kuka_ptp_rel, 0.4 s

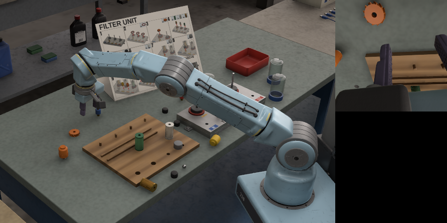R joints 29 62 -26 47 0 81 -20, 612 -449 943, 7 -9 -99, -78 -62 1, 53. Torso joints 511. Base. Camera 802 1040 1918, -26 -80 -55, -96 29 4

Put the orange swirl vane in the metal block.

PTP_REL {A1 -0.80, A2 7.84, A3 0.94, A4 -9.83, A5 0.90, A6 -2.51, A7 2.70}
